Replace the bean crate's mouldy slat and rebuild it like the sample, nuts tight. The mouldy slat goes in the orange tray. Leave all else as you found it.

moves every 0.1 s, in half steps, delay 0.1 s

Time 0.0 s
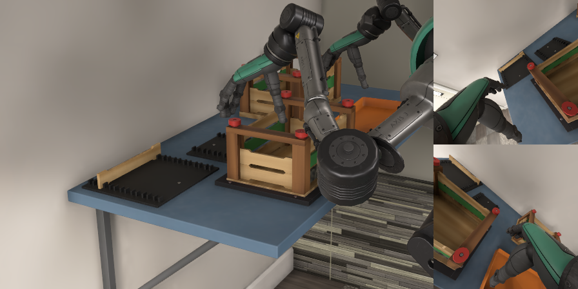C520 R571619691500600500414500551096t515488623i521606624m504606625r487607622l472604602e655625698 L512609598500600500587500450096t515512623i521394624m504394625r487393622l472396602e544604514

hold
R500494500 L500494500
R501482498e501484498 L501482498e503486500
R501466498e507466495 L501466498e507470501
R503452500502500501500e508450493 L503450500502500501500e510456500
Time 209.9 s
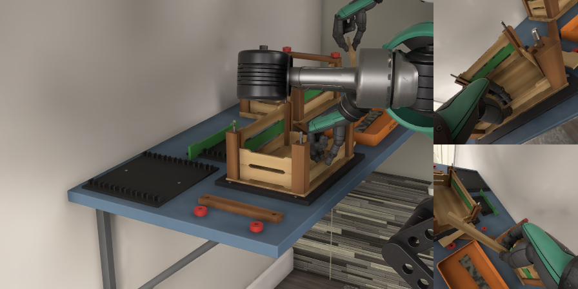C520 R580603723500600500401500514002t514537624i523554625m506555625r490539558l478542551e684582711 L553652643495600499585504447002t515463624i524446626m506445626r491462559l479460555e515583576

Lt501489497i499506498m500505498
L500498500t500496499i500502499m500502499
Lt500501500i500499500m500499500
Lt500501500i500498500m500499500
Lt500502500i499498500m500498500
L500496500t500502500i500498500m500497500
L501478498t500505500i500494500m500493500r500500501l500500501
L501454498t500507500i500491500m500491500r500499503l500500502e499472494
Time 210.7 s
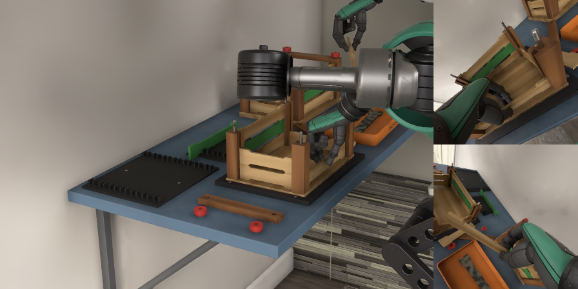C520 R580604723500600500401500514002t514537624i523554625m506555625r490539558l478542551e684582711 L553652643495600499585503447008t515466625i524443626m507443626r491462559l479460555e515583576

L501422498t500505500m500493499r500500503e501456493
L496400502499500502500i499496500r499498505l500500502e500450487
L482398516l500500502e500452484
L461408535500502500500e501456480
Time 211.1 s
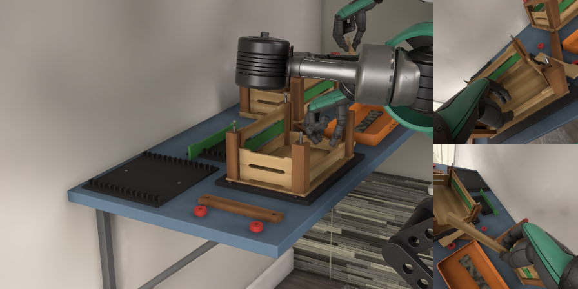C520 R581604723500600500401500514002t514537624i523554625m506555625r490539558l478542551e684582711 L553637643495600499585504447022t515472625i524435626m507435625r491461563l479460557e515575574

L435442558r500499502l500501501
L414474575
L408496582502500501500l500501501
L407500584504500501500e503506518
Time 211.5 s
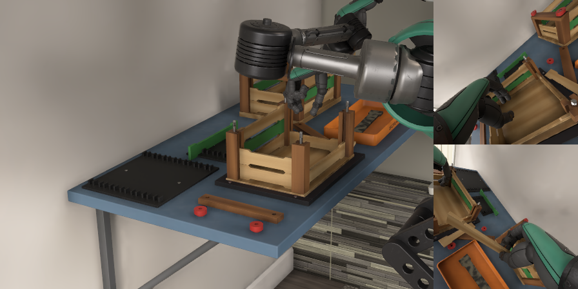C520 R581603723500600500401500514002t514537624i523554625m506555625r490539558l478542551e684581711 L541624654495600499585504447023t515472625i524435626m507434625r490460566l478461559e515570572

L407502584e506504525
L407500584503502503500e508506532
L407502584505502504500e510514539
L405502586e515514548
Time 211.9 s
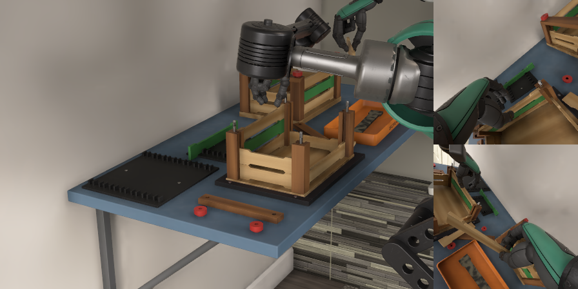C520 R580604723500600500401500514002t514537624i523554625m506555625r490539558l478542551e684582711 L521624672495600500584504446023t515472625i524435626m507434625r490460566l478461560e516571578

L405502586504500501500e520514555
L408506582504500501500e527516563
L414526577e533524565
L424548569505500504500
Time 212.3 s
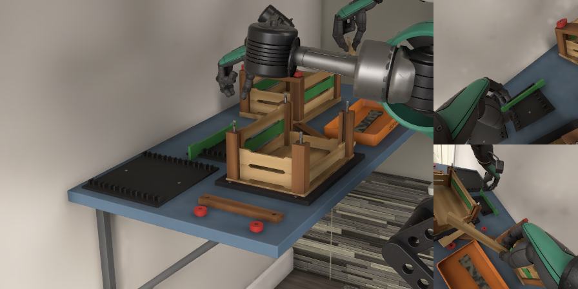C520 R580604723500600500401500514002t514537624i523554625m506555625r490539558l478542551e684582711 L501624689495600502584506446023t515472625i524435626m507434625r490460566l478461560e520574589

L450580547
L476598524
L492590507
L500566500
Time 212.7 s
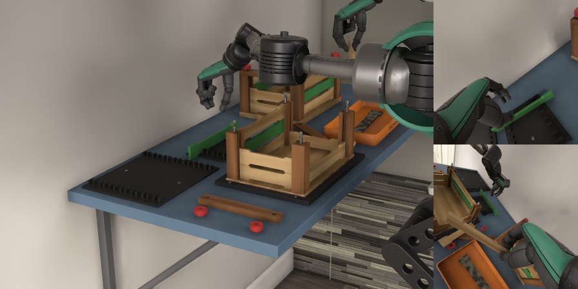C520 R580604723500600500401500514002t514537624i523554625m506555625r490539558l478542551e684582711 L490638699494600503584507446023t515472625i524435626m507434625r490460566l478461560e527583600

L501534498
hold
hold
L500500500
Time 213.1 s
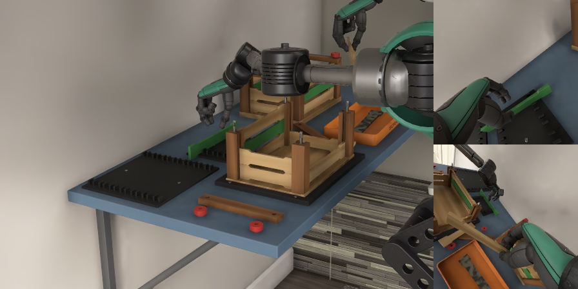C520 R580603723500600500401500514002t514537624i523554625m506555625r490539558l478542551e684582711 L490647699493600504584508446023t515472625i524435626m507434625r490460566l478461560e527588601

L500504500t500496500i500503500m500503500
L498520496t500494500i500506500m500505500
L497536495500498500500
L495542493t500495500i500506500m499505500e503514503
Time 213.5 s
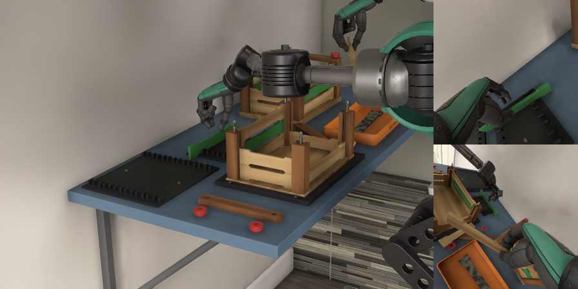C520 R581604723500600500401500514002t514537624i523554625m506555625r490539558l478542551e684582711 L490650699493600504584508446015t515468625i524438626m507438625r490460566l478461560e528589601

L495536493t500495500i500506500m500505500
L498520496t500495500i500506500m500505500
Lt500495500i500506500m500505500
Lt500500499i500501500m500505500
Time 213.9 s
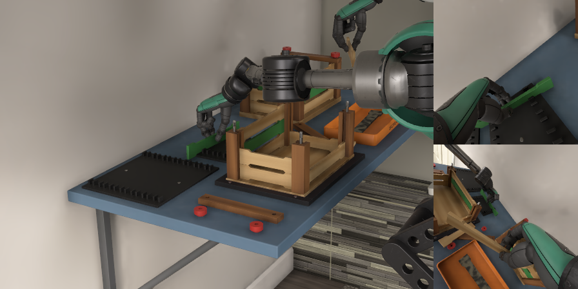C520 R580604723500600500401500514002t514537624i523554625m506555625r490539558l478542551e684582711 L489656698493600504584508447005t515464625i524444626m507443626r490460566l478461560e528591601

Lt501495498i499504498m500502499
L500502500t501489496i498506497m499503497r500500498l501500498
Lt502483494i498508497m499504497r500500497
Lt502483494m499505497l501499497
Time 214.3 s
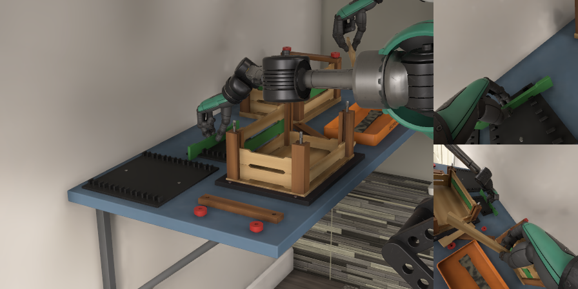C520 R580604723500600500401500514002t514537624i523554625m506555625r490539558l478542551e684582711 L489656698493600504584508447003t515463624i524445626m506444625r490460565l479461559e528591601

Lr500500497
Lt502485495r500501498l501500498
hold
Lr500502498
hold
Lr500501498
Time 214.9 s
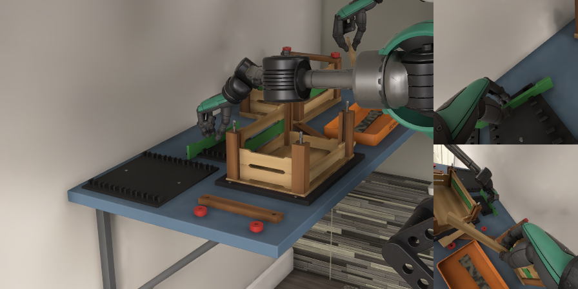C520 R580604723500600500401500514002t514537624i523554625m506555625r490539558l478542551e684582711 L489656698493600504584508447003t515462624i524445626m506444625r490461561l479461556e528592601

Lr500501498
hold
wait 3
L501480498
L501456498
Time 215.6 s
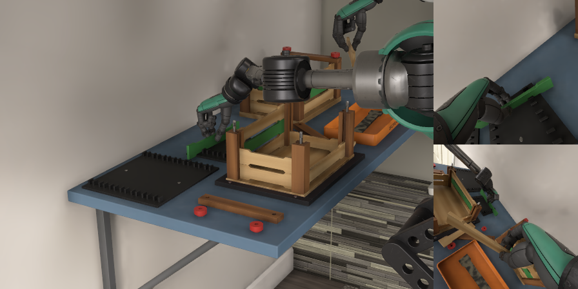C520 R580604723500600500401500514002t514537624i523554625m506555625r490539558l478542551e684582711 L489656698493600504584508447003t515462624i524445626m506444625r491462560l479461555e528592601

L500428500
L500408500
L501396498e492448491
L503390497e495444493
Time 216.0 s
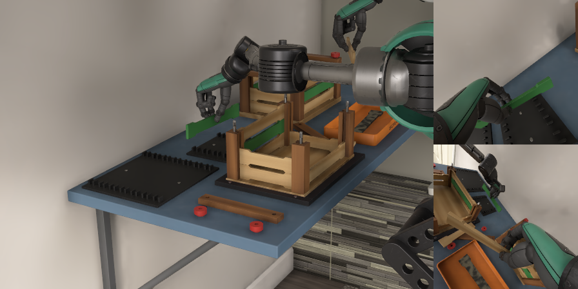C520 R580604723500600500401500514002t514537624i523554625m506555625r490539558l478542551e684582711 L489643698493600504584508447003t515462624i524445626m506444625r491462560l479461555e526586599

L506388492e495444491
L517396485e492450481
L540424463e479460460
L563456441500498500500e469470439
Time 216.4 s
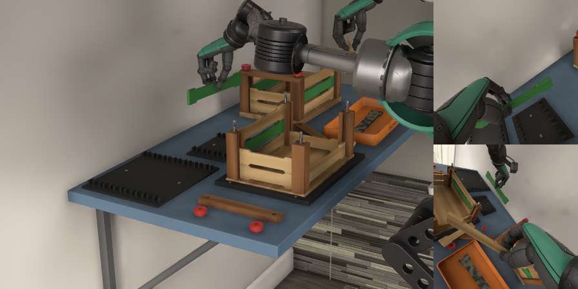C520 R580604723500600500401500514002t514537624i523554625m506555625r490539558l478542551e684582711 L492618696493600504584508447003t515462624i524445626m506444625r491462560l479461555e524574596

L577482426e469480434
L583494423e475482436
L584500424500498497500
L584502424
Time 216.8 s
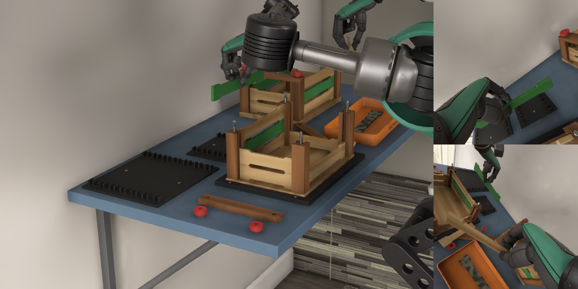C520 R580603723500600500401500514002t514537624i523554625m506555625r490539558l478542551e684582711 L505614683492600505585509448003t515462624i524445626m506444625r491462560l479461555e518569583

L584502424
L584502424e491490460
L584502424498498499500e495486468
L584504424e496492473
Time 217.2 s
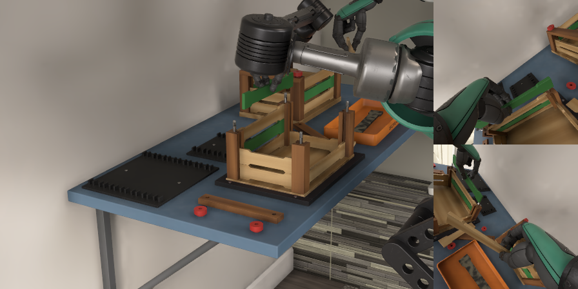C520 R580604723500600500401500514002t514537624i523554625m506555625r490539558l478542551e684582711 L525614665493600505585509449003t515462624i524445626m506444625r491462560l479461555e515568573

L584504424e498494480
L583508426e498494486
L578522435
L572538445498498499500
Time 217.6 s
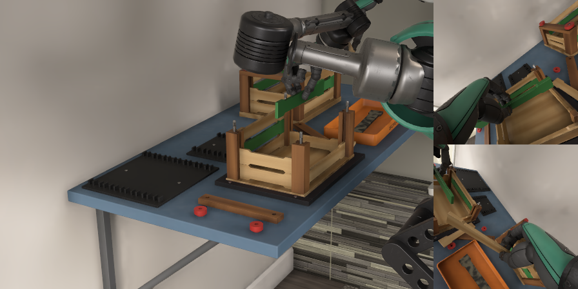C520 R580604723500600500401500514002t514537624i523554625m506555625r490539558l478542551e684582711 L543615650493600505586509449003t515462624i524445626m506444625r491462560l479461555e515566568

L556542463
L537534476
L520518488
hold
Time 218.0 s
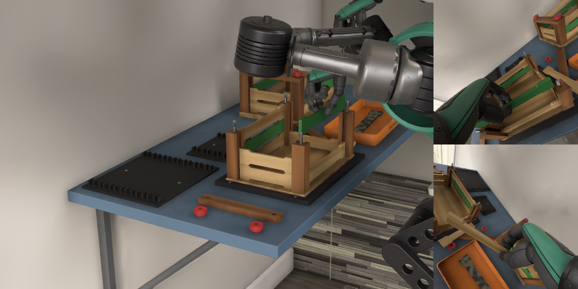C520 R580604723500600500401500514002t514537624i523554625m506555625r490539558l478542551e684582711 L553623643493600505586508450003t515462624i524445626m506444625r491462560l479461555e515568571

L501502498
hold
hold
L500502503503500497500
L502506504504500495500
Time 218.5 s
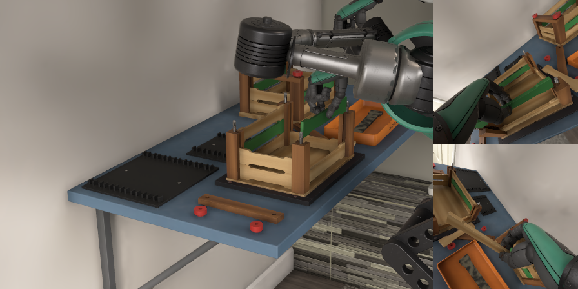C520 R580604723500600500401500514002t514537624i523554625m506555625r490539558l478542551e684582711 L553623642493600504586508450003t515462624i524445626m506444625r491462560l479461555e515569572

L502508501
L500506500
L500508500e502498501
L500510500e502498501
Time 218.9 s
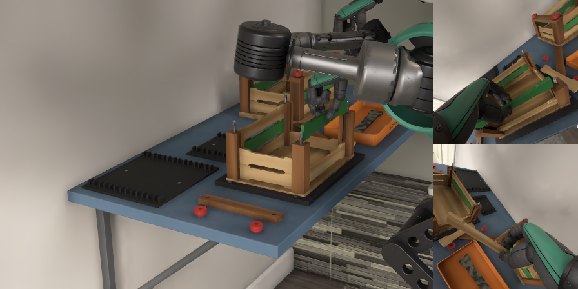C520 R580604723500600500401500514002t514537624i523554625m506555625r490539558l478542551e684582711 L554625643495600506586507450003t515462624i524445626m506444625r491462560l479461555e514570571

L500512500
L500512500
hold
L500502500
